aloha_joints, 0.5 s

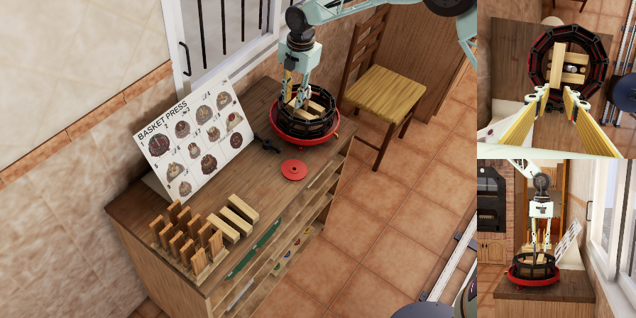R joints 9 49 80 0 51 82, 934 -144 1031, 0 0 -100, -100 1 0, 36. Torso joints 216. Camera 375 819 2051, 41 -47 -78, -77 -64 -1
[0.155, 0.862, 1.396, -0.007, 0.882, 1.425, 0.21, 0.216]

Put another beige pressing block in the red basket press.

[0.022, 0.817, 1.524, -0.004, 0.800, 1.578, 0.31, 0.216]
